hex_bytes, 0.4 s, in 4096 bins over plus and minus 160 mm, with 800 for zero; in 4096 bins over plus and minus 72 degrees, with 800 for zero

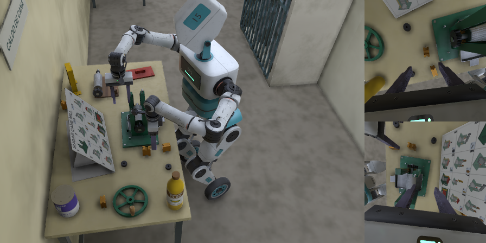R -263 1203 1246, 0 100 -1, -99 0 -16, 62. L -91 1318 1083, 1 100 1, -6 -1 100, 89. Base. Camera 2251, 3 73 68, 100 -4 0

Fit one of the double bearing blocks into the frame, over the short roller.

80080080080080080084E9CF8879847FE803810A8E800800800
